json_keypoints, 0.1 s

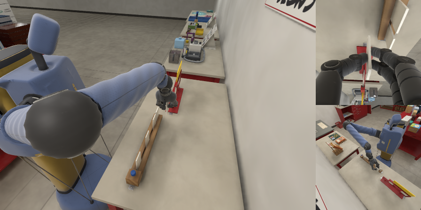R 662 107 1005, 6 49 -87, -99 14 0, 0, tips 0 -11 176, 15 11 178, -15 11 177. Camera 681 -655 1611, -8 78 -62, 99 12 2
{"arm": {"points": [653.9, 48.5, 1109.9, 671.6, 105.7, 1005.5, 651.8, 108.4, 1005.5], "thumb": [0.0, -10.9, 175.6], "index": [15.2, 11.2, 177.8], "middle": [-15.2, 11.1, 177.5]}}

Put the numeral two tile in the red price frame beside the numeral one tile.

{"arm": {"points": [667.2, 102.1, 1109.3, 685.1, 160.2, 1005.3, 665.3, 162.9, 1005.4], "thumb": [0.0, 13.1, 162.6], "index": [15.2, -9.1, 168.2], "middle": [-15.2, -7.4, 168.3]}}
